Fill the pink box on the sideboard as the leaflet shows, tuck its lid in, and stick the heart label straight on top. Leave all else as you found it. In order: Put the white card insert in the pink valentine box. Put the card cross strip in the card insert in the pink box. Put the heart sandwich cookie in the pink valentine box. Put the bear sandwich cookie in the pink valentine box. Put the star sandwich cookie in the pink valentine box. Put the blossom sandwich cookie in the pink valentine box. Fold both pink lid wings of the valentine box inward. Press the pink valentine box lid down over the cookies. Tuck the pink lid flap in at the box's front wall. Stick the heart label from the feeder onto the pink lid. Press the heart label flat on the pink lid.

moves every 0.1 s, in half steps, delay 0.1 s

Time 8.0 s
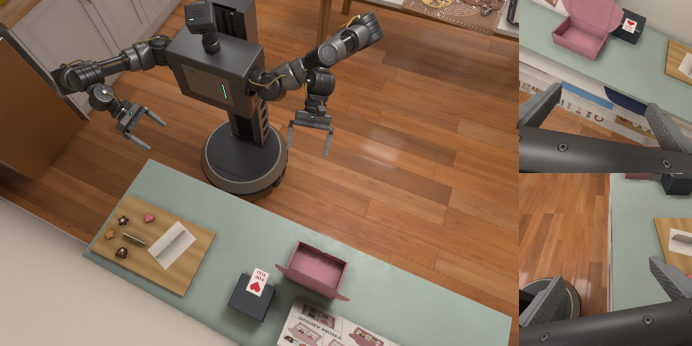C564 R396747405570563465471480406110e306734465 L526737378480564426403496523110e580706475

hold
R500496500 L500496500
R500490500e500490500 L500490500e500490500
R500478500e500478500 L500478500e500478500
R500468500e500468500 L500468500e501466498
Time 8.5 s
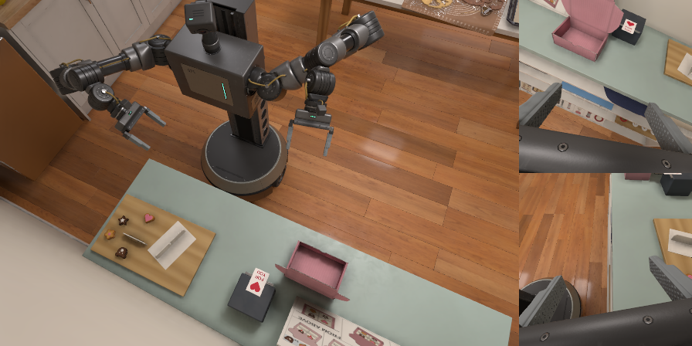C564 R396745405570563465471480406110e306732465 L526735378480564426403496523110e580703475

R499458502e500458500 L499458502e500458500
R499450502e500452500 L499450502e499454502
R500444500e502448501 L500444500e496450503
R500450500e503452499 L500450500e497454501
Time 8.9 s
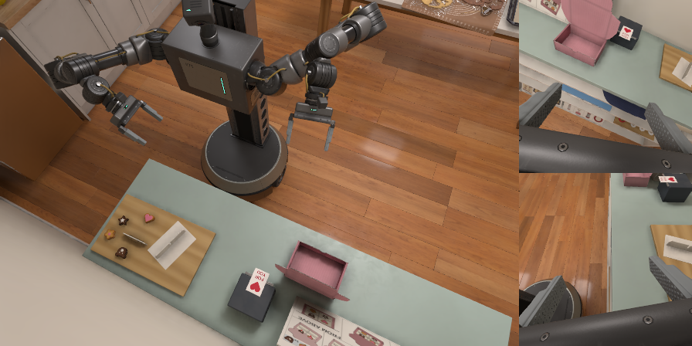C564 R396735405570563465471480406110e306722465 L526725378480564426403496523110e580694475

R500456500e500456500 L500454500e500456500
R500458500e500458500 L500458500e500458500
R500458500e500458500 L500458500e500458500
R500458500e500458500 L500458500e500458500
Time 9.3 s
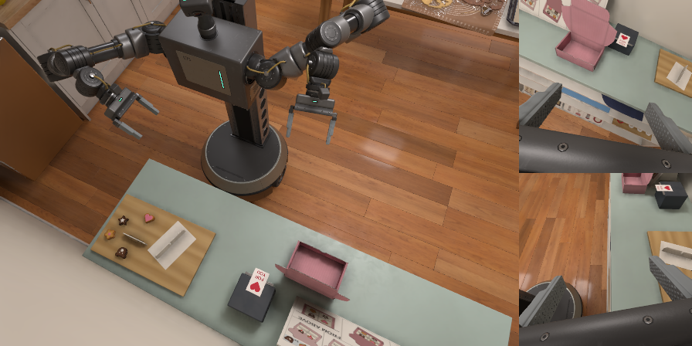C564 R396727405570563465471480406110e306715465 L526717378480564426403496523110e580687476

R500458500e500458500 L500458500e500458500
R500460500e500458500 L500460500e500458500
R500458500e500458500 L500458500e500458500
R500458500e500458500 L500458500e500458500
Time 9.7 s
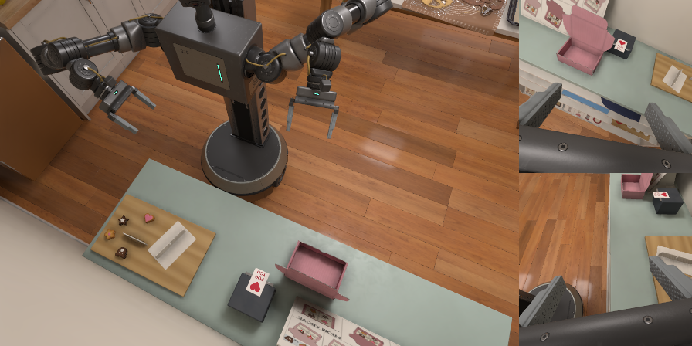C564 R396718405570563465471480406110e306704465 L526707378480564426403496523110e580677476

R500456500e500456500 L500456500e500458500
R500458500e500458500 L499458502e500458500
R500458500e500460500 L500458500e500458500
R500458500e500460500 L500458500e500460500
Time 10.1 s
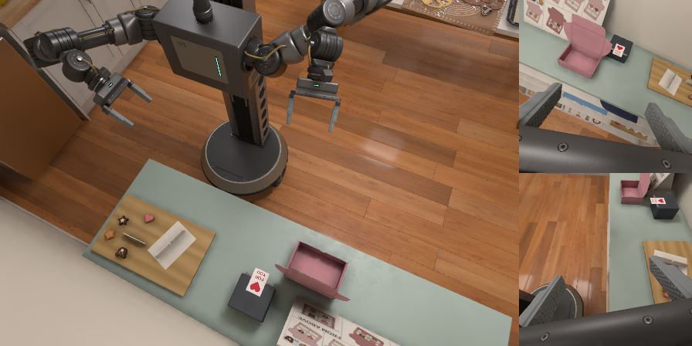C564 R396709405570563465471480406110e306696465 L526698378480564426403496523110e580668476

R500462500e500462500 L500462500e501462498
R500462500e500462500 L500462500e502462501
R499460502e500460500 L500460500e500460500
R499458502e500458500 L500458500e500458500
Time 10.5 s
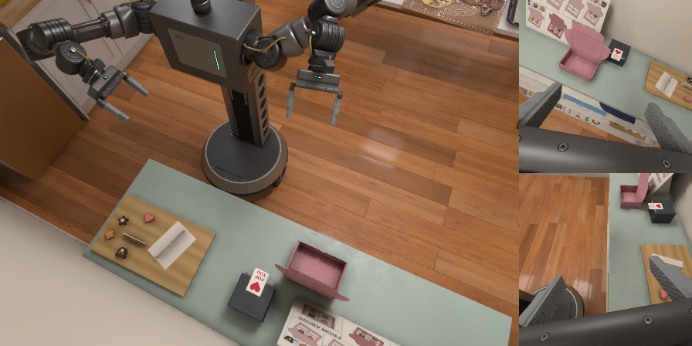C564 R396701405570563465471480406110e306688465 L526690378480564426403496523110e580660476

R500458500e500458500 L499458502e500458500
R500462500e500462500 L499462502e503460499
R500472500e497468501 L500472500e505466498
R500484500e497480501 L501484498e504476497
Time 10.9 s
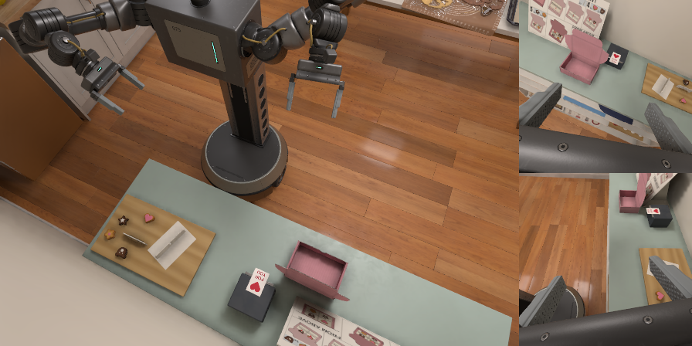C564 R396693405570563465471479406110e306680465 L526683378480564426403496523110e580652475

R500494500 Le503490499
L500498500
hold
hold
hold
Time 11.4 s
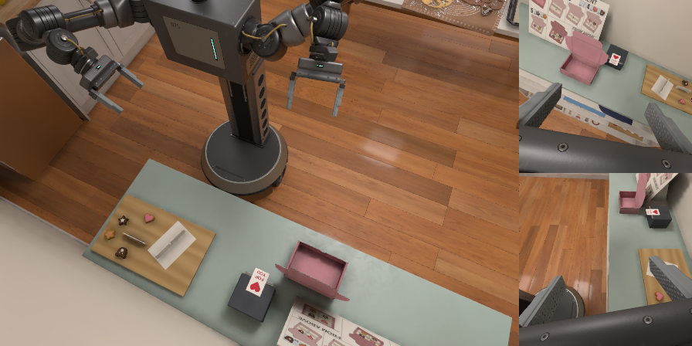C564 R396692405570563465471480406110e306679465 L526682378480564426403496523110e580651475

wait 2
L499502497501500503500
L500506491502502505500
L502512486504502511500
L503518479504504515500
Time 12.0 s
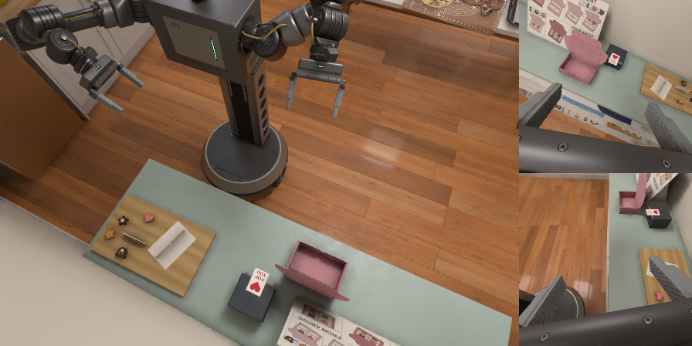C564 R395692405570563465471480406110e306679465 L526683377478564427403494524110e582653473

L499526475505504518500e528546460
L495532469508506519500e528550449
L491538463509506522500e527556442
L483546457511508523500e526564431
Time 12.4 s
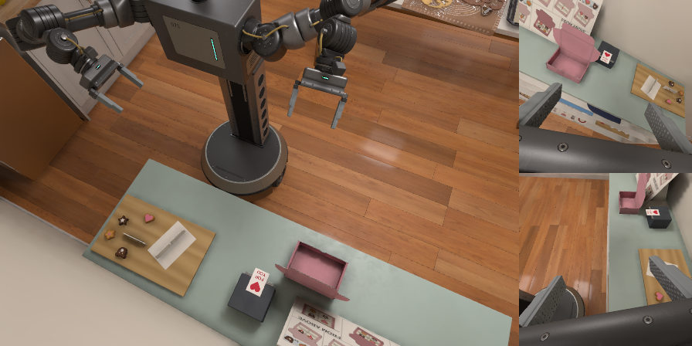C564 R396692405570563465471480406110e306679465 L526688372468564430405482526110e586660467

L474552452513510524500e524570421
L465558448515514525500e517572413
L452562446516516523500e509574402
L437568446517518521500e498574393
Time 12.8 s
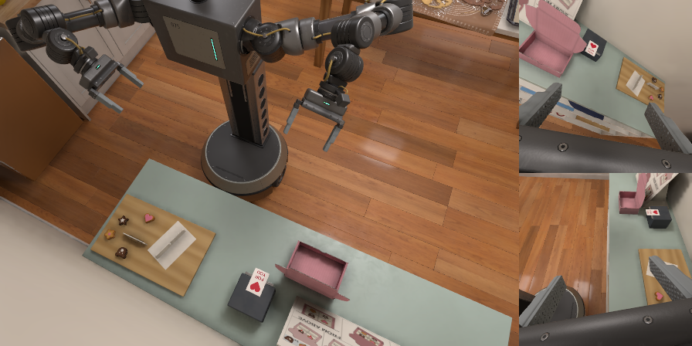C564 R396692405570563465471480406110e306679465 L521698362452563439412463531110e591674451

L424572446517520519500e485572387
L409574448519522516500e473568379
L395572455519524511500e460558375
L381572461518526509500
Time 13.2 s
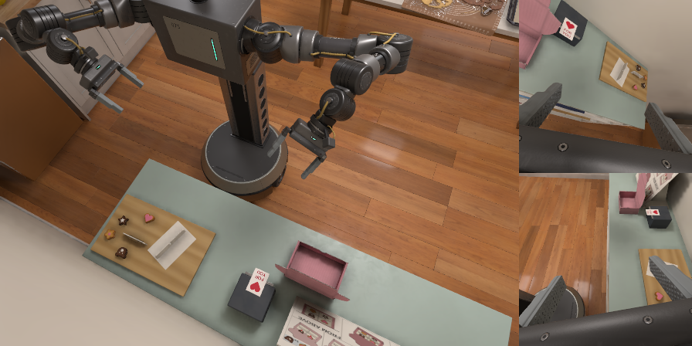C564 R396692405570563465471480406110e306679465 L503715350434563458425446537110e586692421

L373572469516528503500e434542378
L369568478514530498500e421532381
L366562488512530493500e407516388
L369558496510530489500e403504392
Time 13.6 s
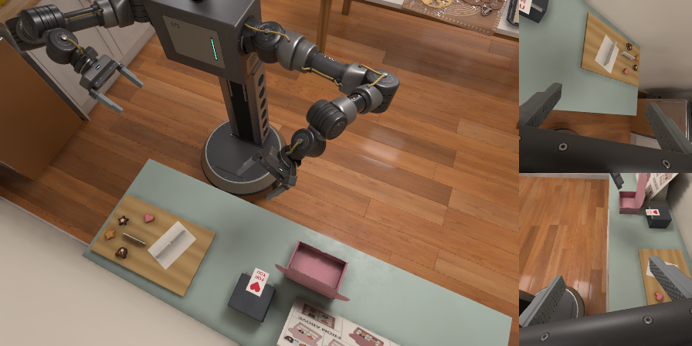C564 R396693405570563465471480406110e306679465 L477729344427565480434440545110e570698396

L375554503507530486500e398490403
L384552507502528481500e392480416
L394548509499526479500e393474427
L406542511497526479500e394470439
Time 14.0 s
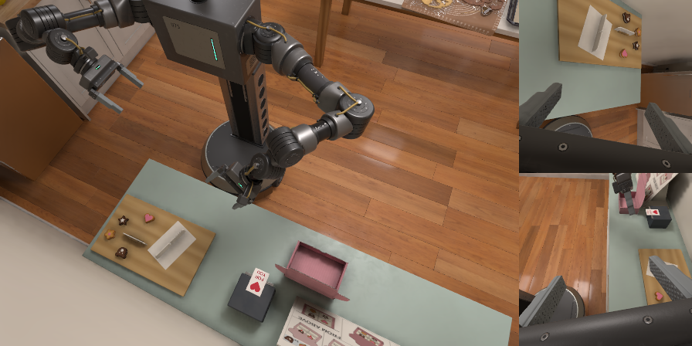C564 R396692405570563465471480406110e306679465 L452741345433574498438445557110e548695378

L418536510495524478500e393468450
L430532509491522476500e400462459
L441528508489518477500e405462471
L452522504489516477500e413460479
